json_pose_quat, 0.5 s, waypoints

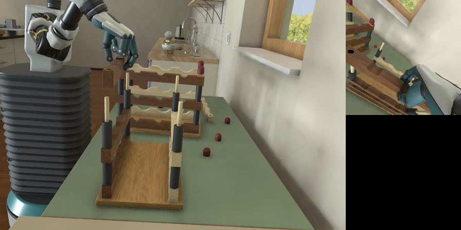R 462 -676 332, 0 0 -100, 100 -1 0, 19, tips 15 29 124, 24 62 125, 7 63 125, -9 38 59, -21 39 53. Base. Camera 588 -1452 455, 4 95 -32, 100 -2 7
{"arm": {"position": [0.462, -0.676, 0.332], "rotation": [0.001, -0.710, -0.705, 0.001], "gripper": 0.019, "thumb": [0.015, 0.029, 0.124], "index": [0.024, 0.062, 0.125], "middle": [0.007, 0.063, 0.125], "ring": [-0.009, 0.038, 0.059], "little": [-0.021, 0.039, 0.053]}, "base": [0.000, 0.000, 0.000]}

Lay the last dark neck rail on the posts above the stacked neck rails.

{"arm": {"position": [0.462, -0.677, 0.309], "rotation": [-0.007, -0.723, -0.691, 0.005], "gripper": 0.005, "thumb": [0.016, 0.045, 0.119], "index": [0.023, 0.054, 0.122], "middle": [0.006, 0.055, 0.122], "ring": [-0.010, 0.038, 0.059]}}
